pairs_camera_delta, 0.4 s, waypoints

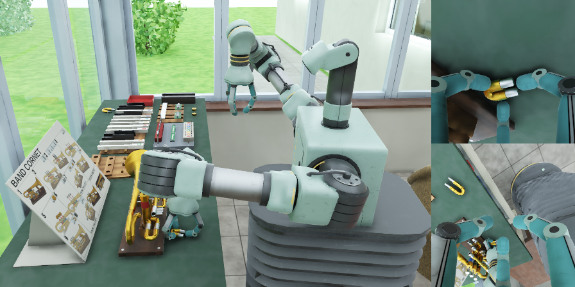R 75 -114 1225, 0 91 42, 53 36 -77, 31, tips 0 -24 147, 21 12 147, -20 12 147. L -112 276 1126, -15 92 37, 98 18 -4, 38, tips 0 28 133, 23 -13 133, -23 -13 133. Base. Camera 735, 0 -90 -43

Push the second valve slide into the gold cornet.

R: position x=+0 y=+0 z=+0 rotation rx=+0.1 ry=+0.0 rz=-0.3 grip=+1 thumb thumb_x=+0 thumb_y=-1 thumb_z=+0 index index_x=+1 index_y=+0 index_z=+0 middle middle_x=+0 middle_y=+0 middle_z=+0 | L: position x=-1 y=+2 z=+1 rotation rx=+0.1 ry=+0.0 rz=+0.1 grip=-20 thumb thumb_x=+0 thumb_y=-6 thumb_z=-2 index index_x=-8 index_y=+4 index_z=-4 middle middle_x=+9 middle_y=+4 middle_z=-4
